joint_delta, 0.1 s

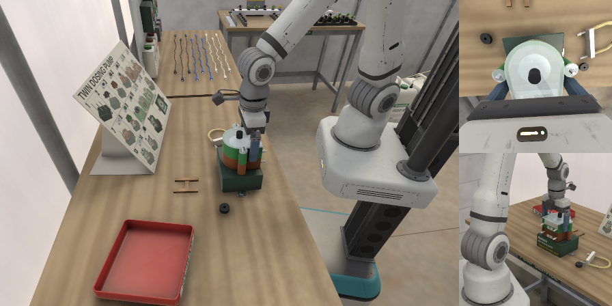R joints -31 14 123 -1 44 13, 415 213 119, 0 -1 -100, 32 -95 1, 104. Torso joints 484. Base. Camera 388 801 575, 10 -76 -64, -99 -16 3

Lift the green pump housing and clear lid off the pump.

R500499499500501500460 B500500500
